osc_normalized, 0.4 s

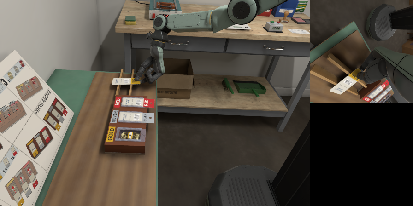R 716 -185 49, 70 49 -52, -64 12 -76, 0, tips 19 48 149, 22 66 150, 8 52 86, -13 49 76. Base. Camera 635 721 613, 0 -80 -61, -100 -4 5

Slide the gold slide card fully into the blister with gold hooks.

[-0.009, -0.001, 0.133, 0.029, -0.392, 0.000, 1.00, 0.000, 0.000, 0.000, 0.000, 0.000, 0.000, 0.000, 0.007, -0.032, 0.000, 0.007, -0.021, 0.000, 0.000, 0.000]
